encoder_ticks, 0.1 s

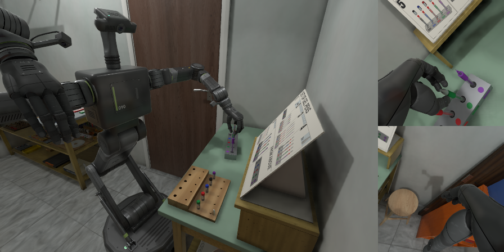R joints 110 80 -64 118 -90 98 -143, 369 -362 437, 0 0 -100, 100 0 0, 96, tips 15 -12 123, 21 106 124, 4 106 125, -13 107 122, -28 104 102. L joints 105 82 -121 113 57 -41 44, 452 389 141, 3 0 -100, -100 5 -3, 17, tips 15 -31 124, 23 -62 125, 6 -62 125, -10 -41 61, -22 -39 55. Torso joints 297. Base. Camera 797 -464 589, -56 72 -42, 79 61 -2
3296,2956,1324,3388,1029,3163,424,96,15,-12,123,21,106,124,4,106,125,-13,107,122,-28,104,102,3248,2976,675,3335,2702,1578,2554,17,15,-31,124,23,-62,125,6,-62,125,-10,-41,61,-22,-39,55,297,0,0,2048

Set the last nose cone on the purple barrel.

3296,2956,1324,3388,1029,3162,424,96,15,-12,123,21,106,124,4,106,125,-13,107,122,-28,104,102,3253,2977,679,3336,2710,1571,2548,17,15,-30,124,23,-63,125,6,-63,125,-10,-41,63,-22,-39,57,297,0,0,2048
